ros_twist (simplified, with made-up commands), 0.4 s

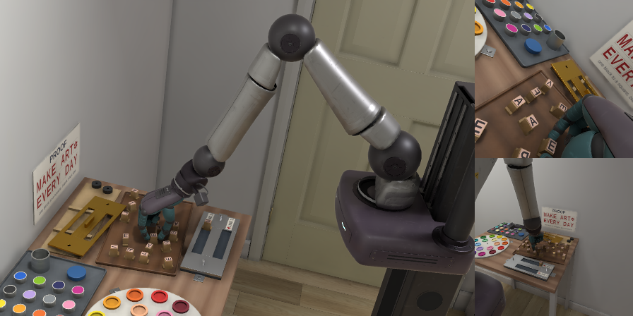R 575 -27 30, 0 0 -100, 99 17 0, 9, tips 15 30 124, 15 63 125, 7 44 74, -10 40 66, -22 39 60. Base. Camera 533 1216 1005, -9 -86 -51, -99 2 14

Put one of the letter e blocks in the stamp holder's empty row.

twist: {linear: {x: -0.001, y: 0.001, z: -0.003}, angular: {x: 0.00, y: 0.00, z: 0.00}}
gripper: {position: 0.003}
thumb: {thumb_x: 0.001, thumb_y: 0.005, thumb_z: -0.001}
index: {index_x: 0.003, index_y: -0.010, index_z: -0.003}
middle: {middle_x: 0.000, middle_y: 0.000, middle_z: 0.000}
ring: {ring_x: 0.000, ring_y: 0.000, ring_z: 0.000}
little: {little_x: 0.000, little_y: 0.000, little_z: 0.000}
cmd_vel: {linear: {x: 0.000, y: 0.000}, angular: {z: 0.000}}
